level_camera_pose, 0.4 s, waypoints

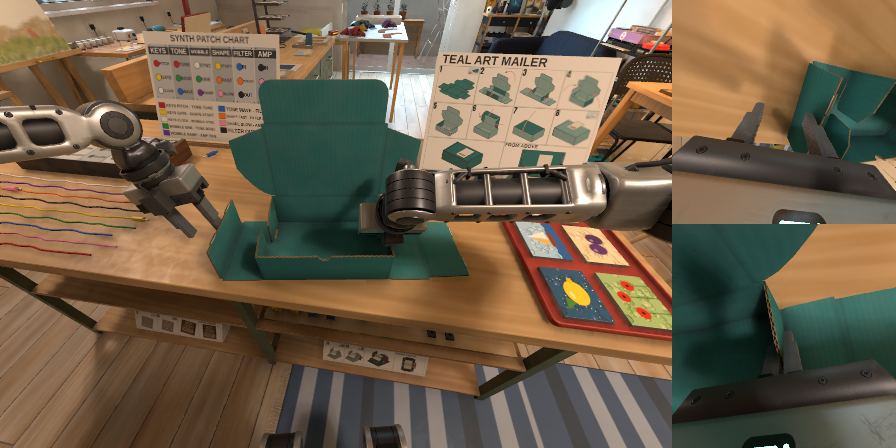R 96 383 363, 0 86 52, 100 0 1, 2. L -258 347 339, 27 96 0, 96 -27 -1, 55. Base. Head -3 45. Camera 401, 0 71 71, 100 0 0
R524596341500586552600500501002 L436587335527596500596473499055 B500500500 E500500

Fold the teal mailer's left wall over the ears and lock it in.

R524599340499586552600500502000 L436596335504600500600496499055
